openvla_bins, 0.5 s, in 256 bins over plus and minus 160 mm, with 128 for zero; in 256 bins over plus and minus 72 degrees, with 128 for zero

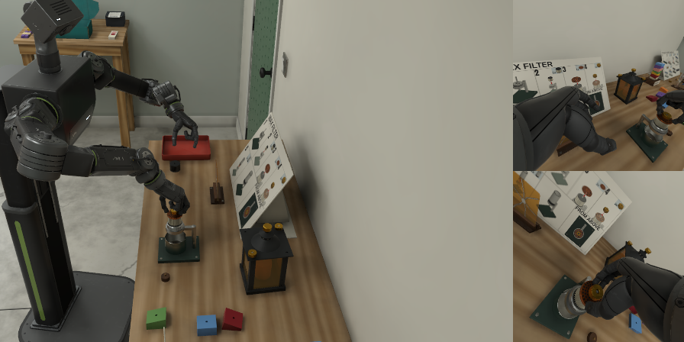R -251 118 1458, -10 83 55, 99 4 12, 30, tips 13 18 104, 20 60 106, 5 61 105, -8 34 55, -18 33 49. L -240 -91 1616, -11 98 -19, -99 -10 3, 37, tips 12 -5 105, 13 -73 106, 6 -37 62, -8 -33 55, -18 -32 50. Base. Camera 1096, 7 -83 -56

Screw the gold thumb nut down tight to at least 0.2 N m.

129 129 127 135 56 79 94 128 128 128 128 128 128 128 128 128 128 128 128 128 128 128 128 128 128 128 128 128 118 128 128 128 128 128 128 128 128 128 128 128 128 128 128 128 128 128 128
